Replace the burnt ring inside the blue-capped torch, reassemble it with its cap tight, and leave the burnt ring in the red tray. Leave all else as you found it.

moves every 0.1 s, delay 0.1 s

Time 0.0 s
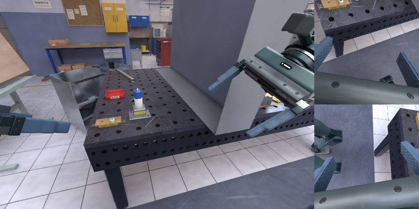C530 R537539308426567497463464586110e628544273 L443544303530566569594491467110e370550240 E485530

hold
R500497500e500497500 L500497500
R500491500e500491500 L500491500e500491500
R500483500e500484501 L500483500e500483500
R500477500e499482504 L500477500e500478502
R500474500e497483508 L500474500e501477503
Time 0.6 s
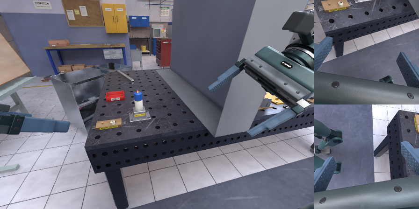C530 R537538308426567497463464586110e627545274 L443543303530566569594491467110e370550241 E485530

R500476500e498483506 L500476500e501479503
R500480500e500481501 L500480500e500480500
R500481500e501479499 L500481500e500480499
R500482500e502476495 L500483500e499480498
R500488500e504476490 L500489500e499485496
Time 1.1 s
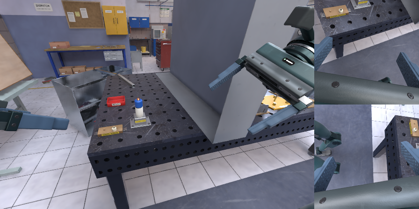C530 R537537308426567497463464586110e627547276 L443542304530566569594491467110e370551241 E485530

hold
L500499500
hold
hold
hold
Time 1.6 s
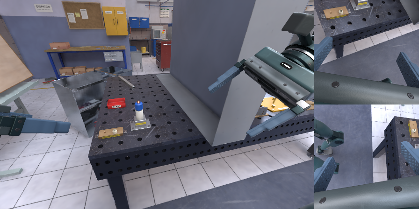C530 R537539308426567497463464586110e628544273 L443544303530566569594491467110e370550240 E485530

B501501499
B505504495
B511509489
B518514482
B525519475
B531524469
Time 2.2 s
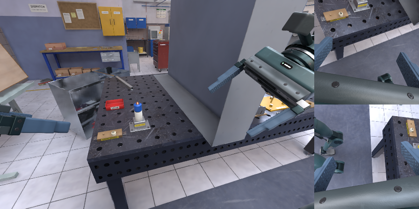C530 R537538308426567497464464586110e626544273 L443544304530566569594491467110e369550243 E485530

B536528464
B540530460
B542532457
B545534455
B546534454
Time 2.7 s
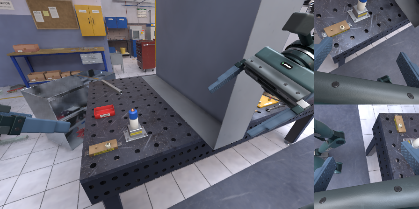C530 R537539308426567497464464586110e626544273 L443544304530566569594491467110e368550244 E485530

B546534454
B546534454
B543533456
B540530459
B536527464
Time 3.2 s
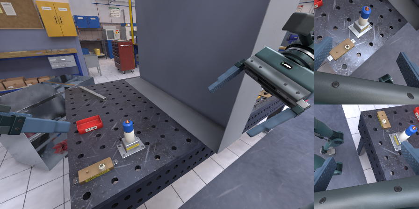C530 R538539308426568497463465586110e627544273 L443544303530566569594491467110e369550244 E485530

B531524469
B526520474
B519515480
B513510487
B506505493
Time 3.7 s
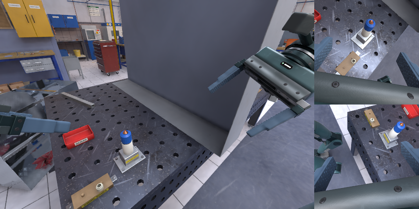C530 R538539308426568497463465586110e628544273 L443544303531566569594491467110e370550240 E485530

hold
hold
hold
hold
hold
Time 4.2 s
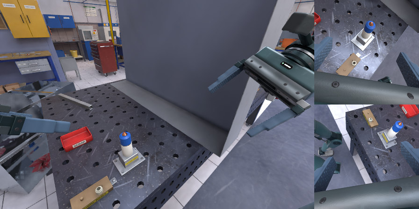C530 R537539308426567497463464586110e628544273 L443544303530566569594491467110e370550240 E485530

E512505
E537516
E564527
E578533
E569529
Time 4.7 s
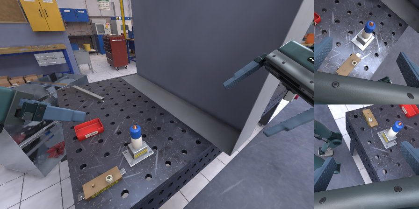C534 R550537302427567509478464591110e633542252 L456542312541566563587491452110e374549262 E494534

hold
hold
hold
hold
hold
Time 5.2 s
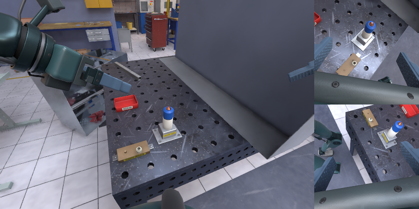C539 R564535291430567523496464593110e636541226 L474540320553566554576491436110e383547286 E506539

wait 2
R494506508498502498460 L500509506501501500460
R488512517496505495460 L500519513501503501460
R480518527494508492460 L500531522501504501460
R475522534493510490465 L500537527502505501460
R472524537492510489500 L500540528503506502460
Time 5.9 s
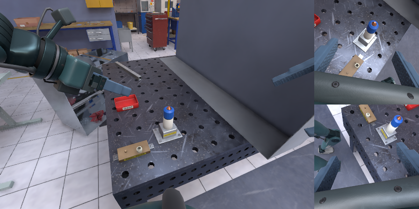C539 R558541299438575523501471596087e632548250 L474550327554565553573493432084e381554282 E506539

R471526538492511488500 L500541529503506502465
R472526537492511488500 L501541529502506501500
R472526537492511488500 L501538527502505501500
R472525537491511488500 L500530521502504501500
R472525537491511489500 L500520514502503501500
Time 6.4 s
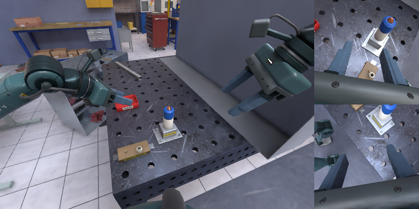C539 R544554317458588521514484598066e619549275 L474570340558565549566498425045e381561280 E506539

R472525536492511489500e463489535 L500509506
R472525536492511489500e460484532
R472525536491511488500e456487530 L500500500
R471526536491511488500e452485527 Le499500500
R472526535492510489500e450483523
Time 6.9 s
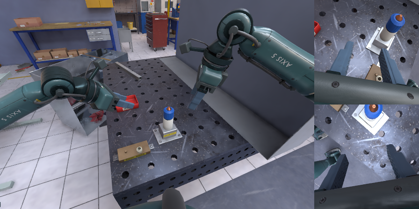C539 R527569339485598509533496594066e591542298 L474575344558565549564500424045e382564280 E506539

R476521532493509490500e450488518
R482516524494507493500
R487512516496505496500
R495506508 L500499500
R499502503500501500500
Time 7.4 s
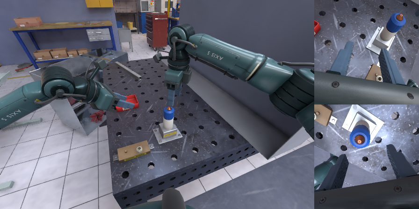C539 R517577351500600500544500590066e573538303 L474576344558565549565500424045e382563280 E506539

hold
hold
R497509498500508500496
R494518496500516500500
R492523495500519500500
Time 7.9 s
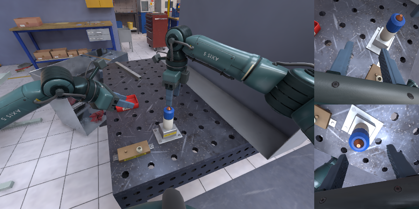C539 R516580351500600500552500585062e572540304 L474575344558565549564500424045e382563280 E506539

R492522496500519500500
R495522497500519500500
R498521499500519500492
R500519500500519500500
R500517500500521500497
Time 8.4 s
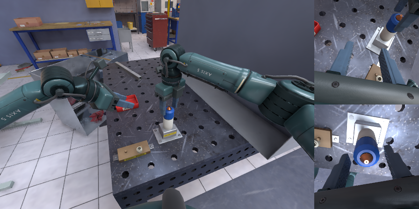C539 R513592350500600500579500562054e571546304 L474575344558565549564500424045e382563280 E506539

R500511500500530500500
R500503500500538500500
R500499500500542500500
R500500500500543500500
R500500500500543500500
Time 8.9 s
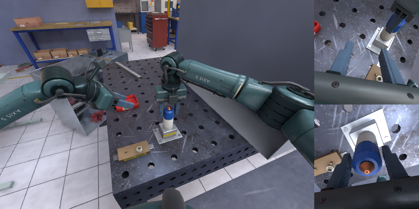C539 R513596350500600500600500503051e572548304 L474575344558565549564500424045e382563280 E506539

R500500500500542500500
R500500500500543500500
R500500500500540500500
R500500500500525500500
R500500500499509500500
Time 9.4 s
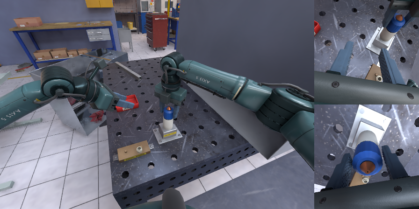C539 R513596350500600500575500434051e572549304 L474575344558565549564500424045e382563280 E506539

hold
R500500500500500500480
hold
hold
hold
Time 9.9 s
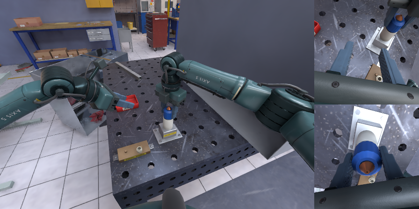C539 R514596350500600500572499431042e571550304 L474575344558565549564500424045e382563280 E506539

hold
hold
R499500501501476500500
R499500501501453501500
R499500501500443501500
R499500501500443501500
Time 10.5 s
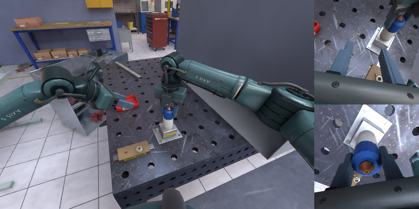C539 R514596350501600500598499478042e571548304 L474575344558565549564500424045e382563280 E506539

R499500500500443501500
R499500500500444501500
R500500500500444501500
R500500500500443501500
R500500500500443501500
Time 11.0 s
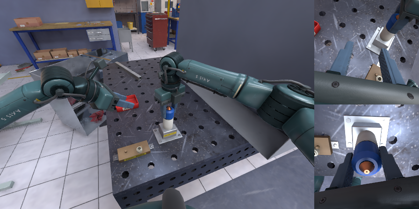C539 R513596350501600500575499566042e572547304 L474575344558565549564500424045e382563280 E506539

R500500501500444501500
R500500501499443501500
R500500501499444501500
R500500501499444501500
R500500501499444501500
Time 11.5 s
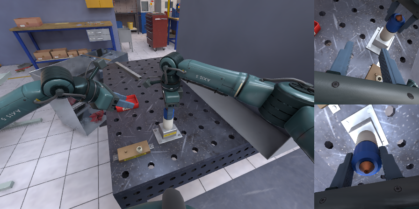C539 R513596350501600501470499596042e572546304 L474575344558565549564500424045e382563280 E506539

R500500501499443501500
R500499501499443501500
R500499501499444500500
R500498501499444500500
R500498501499444500500
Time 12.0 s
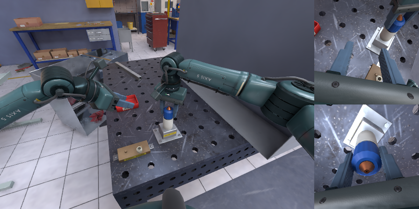C539 R513596350500600501403500523042e573545304 L474575344558565549564500424045e382563280 E506539

R500497501499447500500
R500497501499466500500
hold
hold
hold
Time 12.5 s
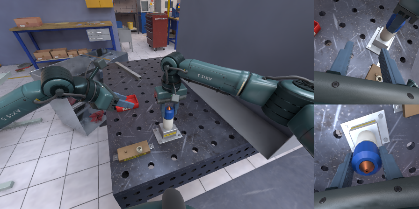C539 R514595350500600501404500472042e573544304 L474575344558565549564500424045e382563280 E506539

R500500500500500500500
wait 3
R500500500500500500510
R500500500500500500509
hold
hold
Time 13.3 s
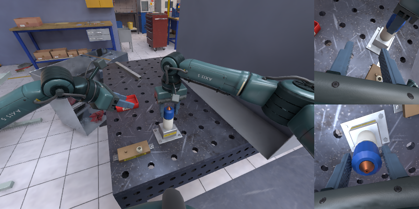C539 R514595350500600501404500472051e573544304 L474575344558565549564500424045e382563280 E506539

R500500500499509500500
R500499501499531500500
R499498501499549500500
R500498500500555499500
R500499500500556499500
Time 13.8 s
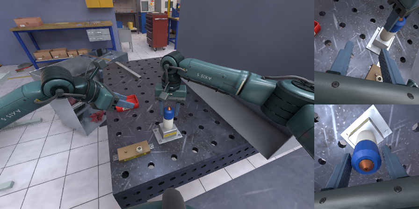C539 R513595350500600500405500531051e572544304 L474575344558565549564500424045e382563280 E506539

R500501500500557500500
R500501500500557500500
R500500500500556500500
R500500500500556500500
R500501500500556500500
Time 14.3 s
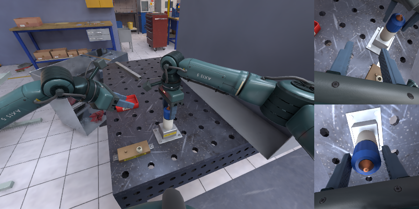C539 R513595350500600500479500598051e572545304 L474575344558565549564500424045e382563280 E506539

R500500500500556500500
R500500500500556500500
R500500500500556500500
R500500500499556500500
R500500500499556500500
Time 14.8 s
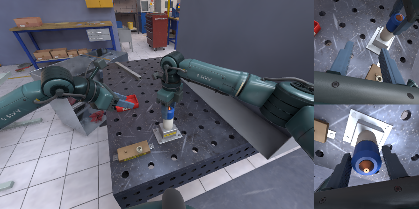C539 R513595350500600500567500575051e572545304 L474575344558565549564500424045e382563280 E506539

R500501500500556499500
R500501500500556499500
R500500500500556500500
R500500500500556500500
R500500500500557500500
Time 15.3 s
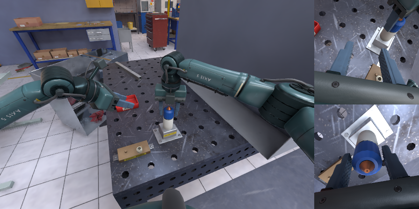C539 R513595350500600500595500470051e572546304 L474575344558565549564500424045e382563280 E506539

R500501500499556500500
R500500500499556500500
R500500500500556499500
R500500500500556499500
R500500500500548500500
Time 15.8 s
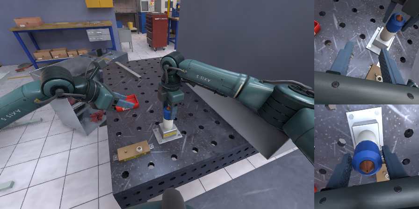C539 R513596350500600500523500403051e572547304 L474575344558565549564500424045e382563280 E506539

R500500500500526500500
R500500500500508500500
hold
R500500500500500500480
hold
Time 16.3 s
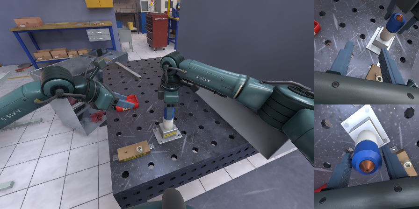C539 R513595350500600500499500400050e572548304 L474575344558565549564500424045e382563280 E506539

hold
hold
hold
hold
R500500501500491500500
R500500501500470500500
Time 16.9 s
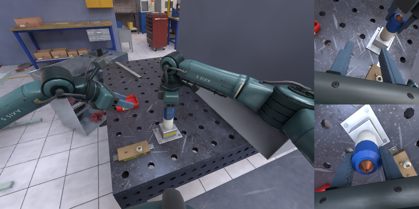C539 R513595350500600500504500400041e572548304 L474575344558565549564500424045e382563280 E506539

R500500501500452500500
R500500501500445500500
R500500501500443501500
R500500501500443501500
R500500501500443501500
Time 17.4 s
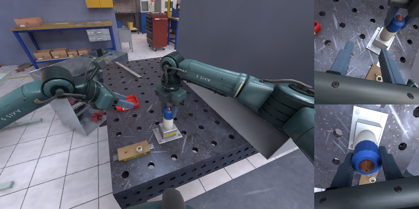C539 R513595350500600500578500438041e572547304 L474575344558565549564500424045e382563280 E506539

R500500501500443501500
R500500501500443501500
R500500501500443501500
R500500501500443501500
R500500501500442501500
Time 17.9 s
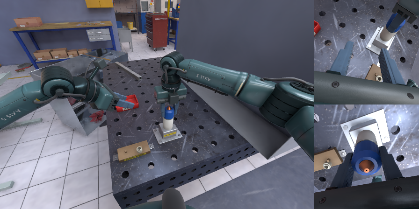C539 R514595350501600500589499546041e572545304 L474575344558565549564500424045e382563280 E506539

R499500501500443501500
R499500501500443501500
R499500501499443501500
R499500500499444501500
R499500500499442501500
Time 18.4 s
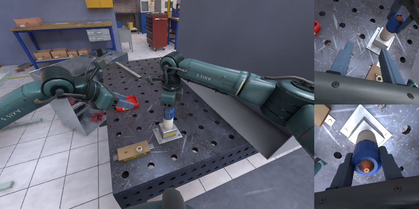C539 R514595350501600501517499599041e572545304 L474575344558565549564500424045e382563280 E506539

R499500500499442501500
R499500500499443501500
R499500500499443501500
R499499500499443500500
R499499500499444500500
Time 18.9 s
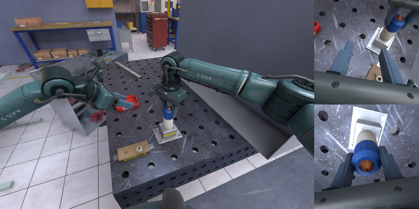C539 R514595350500600501416500555041e572544304 L474575344558565549564500424045e382563280 E506539

R500498500499443500500
R500498500499444500500
R500497500499452500500
R500497500499473500500
hold
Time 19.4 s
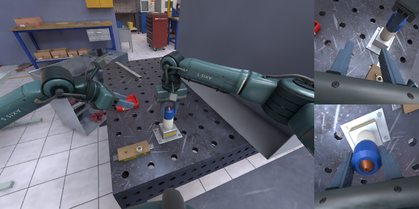C539 R513595350500600501404500473041e573543304 L474575344558565549564500424045e382563280 E506539

hold
R500500500500500500500
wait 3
R500500500500500500510
hold
hold
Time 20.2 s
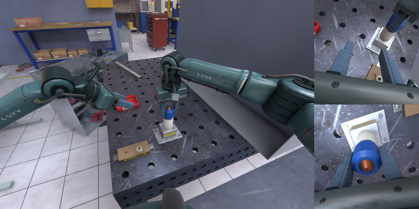C539 R513595350500600501404500472046e573543304 L474575344558565549564500424045e382563280 E506539

hold
hold
R500499500499515500500
R500498500499537500500
R500499500500552500500
R500500500500556499500
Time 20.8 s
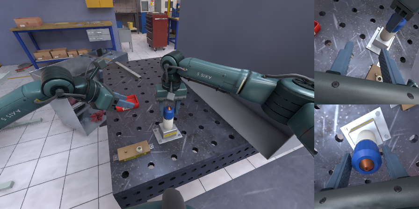C539 R514595350500600500400500497051e572543304 L474575344558565549564500424045e382563280 E506539

R500500500500556500500
R500500500500556500500
R500500500500557500500
R500500500499557500500
R500500499500556500500
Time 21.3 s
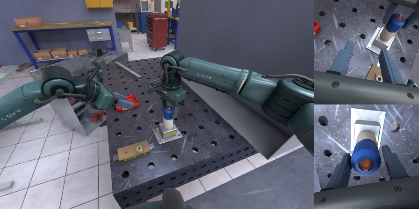C539 R513595350500600500455500590051e572544304 L474575344558565549564500424045e382563280 E506539

R500501499500556500500
R500501500500556500500
R500500501499557500500
R500500500499556499500
R500501500500556499500
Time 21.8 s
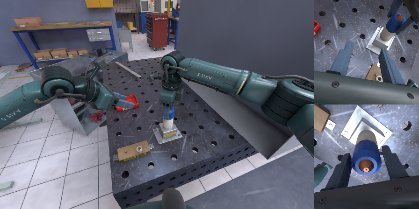C539 R514595350500600500555500584051e572544304 L474575344558565549564500424045e382563280 E506539

R500501500500557499500
R500500500500556500500
R500500500500556500500
R500500500500556500500
R500500500500556500500
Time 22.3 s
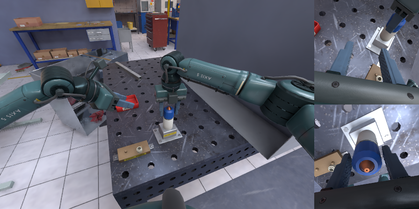C539 R513595350500600500600500495051e572545304 L474575344558565549564500424045e382563280 E506539

R500500500500556499500
R500500500500557499500
R500500500500556500500
R500501500500556500500
R500501500500556500500
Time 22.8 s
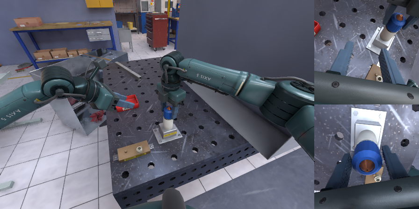C539 R514595350500600500546500411051e572545304 L474575344558565549564500424045e382563280 E506539

R500500500500542500500
R500500500500519500500
R500500500
R500500500499500500480
hold
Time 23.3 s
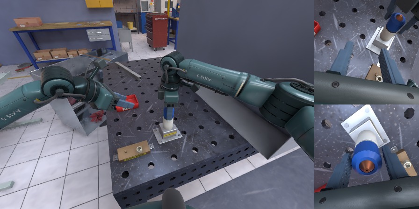C539 R513595350500600500499500400051e572546304 L474575344558565549564500424045e382563280 E506539

R500500500500500500500
hold
hold
R500500501501485500500
R500500501501463500500
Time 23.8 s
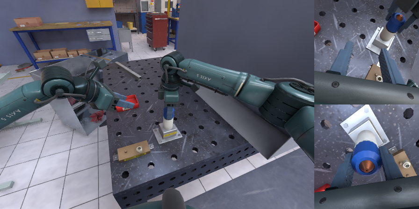C539 R513595350500600499502499400042e572546304 L474575344558565549564500424045e382563280 E506539

R500500501501449501500
R500500501501445501500
R500500501501444501500
R500500501501444501500
R500500501500444501500
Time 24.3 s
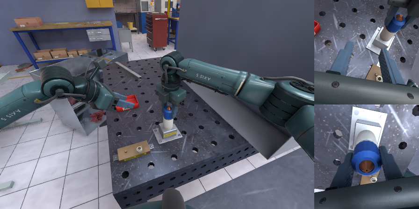C539 R514595350501600500582499443042e572545304 L474575344558565549564500424045e382563280 E506539

R500500501500444502500
R500500500500443502500
R499500500500443502500
R499500500499444502500
R499500500499444502500
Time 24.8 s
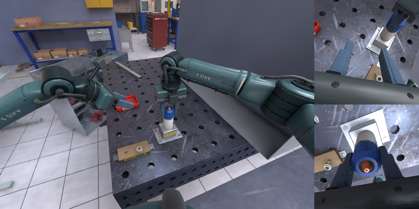C539 R514595350501600501591499542042e572544304 L474575344558565549564500424045e382563280 E506539

R500500500499443502500
R500500500499443501500
R500500500499444501500
R500500500498444501500
R500500500498443501500
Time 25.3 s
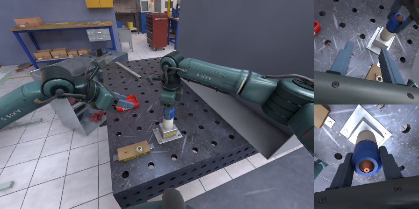C539 R514595350501600501509499600042e573543304 L474575344558565549564500424045e382563280 E506539

R500500500498444500500
R500500500498444500500
R500499500498445500500
R500499500499444500500
R500498500499443500500
